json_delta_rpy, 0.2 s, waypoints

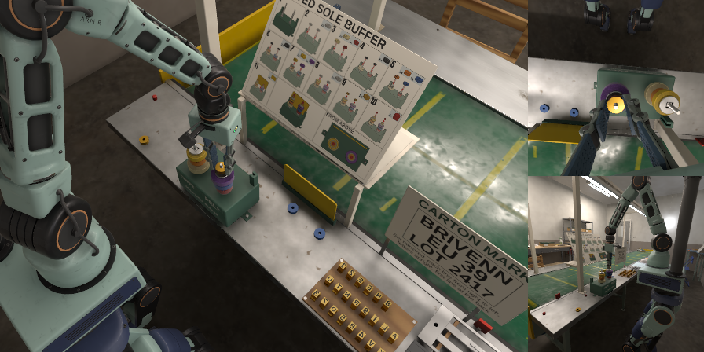R 401 11 201, 1 0 -100, -36 93 0, 27. Base. Camera 36 -508 1060, 40 41 -82, 72 -70 0

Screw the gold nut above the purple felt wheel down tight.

{"arm": {"position": {"x": 1.4, "y": -1.4, "z": 1.0}, "rotation": {"roll": 0.0, "pitch": 0.0, "yaw": -15.5}, "grip": 0.13}, "base": {"forward": -0.1, "left": 0.1, "turn_left": 0.0}}
